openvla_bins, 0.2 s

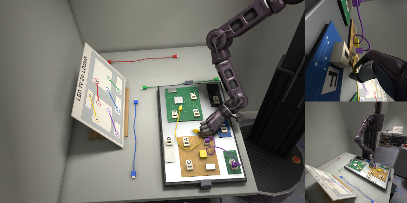R 209 128 1146, -66 40 64, -40 54 -74, 4, tips 13 27 105, 13 52 105, 6 37 62, -8 34 54, -18 33 49. Base. Camera 1040, -6 -62 -78

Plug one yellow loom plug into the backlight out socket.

128 128 128 135 133 122 13 128 128 128 128 128 128 128 128 128 128 128 129 128 128 128 128 128 128
